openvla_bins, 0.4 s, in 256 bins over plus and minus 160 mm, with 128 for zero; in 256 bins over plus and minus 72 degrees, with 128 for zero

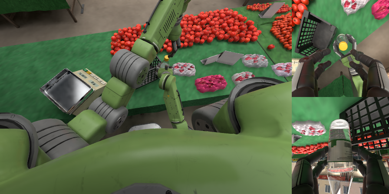R 129 -202 703, 8 -52 85, -100 -9 4, 52, tips 19 -34 146, 18 33 146, -18 32 146, -18 -34 146. L 112 -257 541, -1 36 93, 81 54 -21, 50, tips 18 33 147, 18 -33 147, -18 -33 147, -18 33 147. Camera 1529, 0 -37 -93

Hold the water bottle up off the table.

127 128 127 128 128 127 75 128 128 128 128 128 128 128 128 128 128 128 128 129 128 128 128 129 129 100 128 128 128 128 128 128 128 128 128 128 128 128
